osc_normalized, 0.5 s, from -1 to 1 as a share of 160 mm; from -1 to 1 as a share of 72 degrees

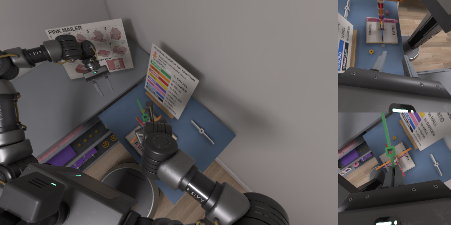R 411 -113 343, 27 32 -91, 76 -65 -1, 5. L 513 189 246, -43 -56 -70, -79 61 1, 44. Base. Camera 264 -249 961, 36 14 -92, 40 -91 2

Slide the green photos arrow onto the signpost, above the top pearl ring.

[-0.091, 0.104, -0.023, 0.001, -0.003, 0.218, 1.00, 0.000, 0.000, 0.000, 0.000, 0.000, 0.000, 0.21, 0.000, 0.000, 0.000]
